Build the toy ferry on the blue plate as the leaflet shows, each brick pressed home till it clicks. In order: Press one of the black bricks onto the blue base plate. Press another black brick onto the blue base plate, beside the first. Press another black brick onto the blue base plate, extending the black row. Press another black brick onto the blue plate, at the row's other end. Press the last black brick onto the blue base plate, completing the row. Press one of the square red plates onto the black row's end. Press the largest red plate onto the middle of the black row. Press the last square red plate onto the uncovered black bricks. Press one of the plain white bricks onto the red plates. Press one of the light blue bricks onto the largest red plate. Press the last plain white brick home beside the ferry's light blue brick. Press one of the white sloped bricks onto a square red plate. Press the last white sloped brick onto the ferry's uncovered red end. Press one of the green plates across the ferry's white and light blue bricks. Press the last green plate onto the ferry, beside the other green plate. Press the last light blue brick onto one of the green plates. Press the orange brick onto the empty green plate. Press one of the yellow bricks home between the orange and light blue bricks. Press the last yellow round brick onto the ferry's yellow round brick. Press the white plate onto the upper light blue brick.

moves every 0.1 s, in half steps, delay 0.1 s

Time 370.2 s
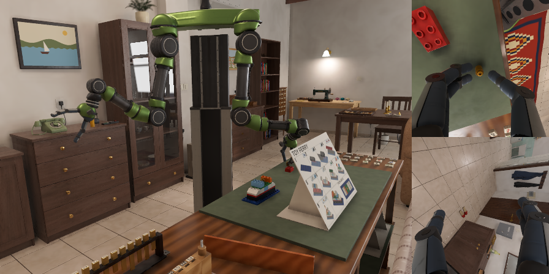C512 R340556580433552447458415469126t500425646i512574647m488574647e428556651 L616630673494599510452488587027t500523645i512478647m488478647e545558650

hold
hold
Lt500496500i500504500m500504500
Lt500495500i500505500m500505500
Lt500495500i500505500m500505500
Lt500495500i500505500m500505500
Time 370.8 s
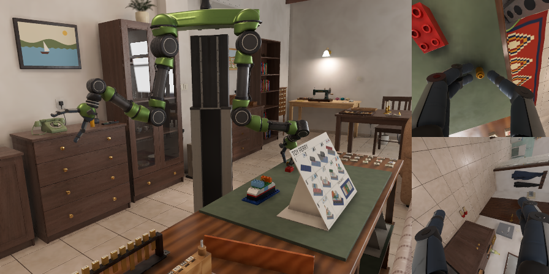C512 R340556580433552447458415469126t500425646i512574647m488574647e428556651 L616631673494599510452488587021t500519645i512481647m488481647e545558650

Lt500495500i500505500m500505500
Lt500495500i500505500m500505500
Lt500495500i500505500m500505500
Lt500495500i500505500m500505500
Lt500500499i500505500m500501500
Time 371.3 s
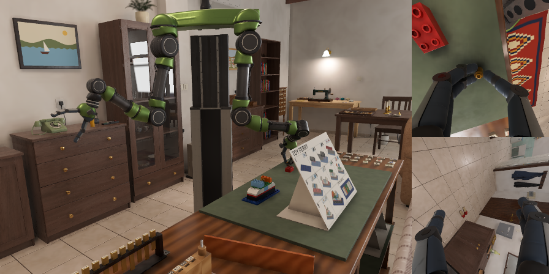C512 R340556580433552447458415469126t500425646i512574647m488574647e428556651 L616631673494599510452488587008t500513646i512488647m488487647e545558650

Lt500501500i500506500
L501502502t500495498i500502499m500504498
Lt500491497i500503498m500507498
Lt500490497m500506498
Li500504498
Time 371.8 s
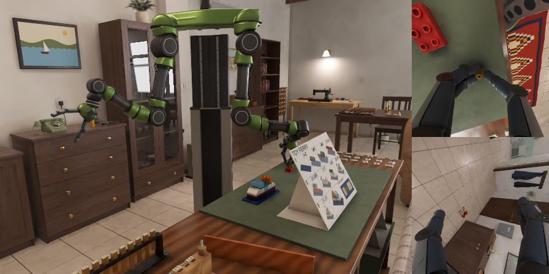C512 R340556580433552447458415469126t500425646i512574647m488574647e428556651 L616631673494599510452488587006t500512645i512490647m488489647e545558650

Lt500493497m500506498
Lt500492497i500505498m500507497
Li500506497
hold
L501498502m500508497
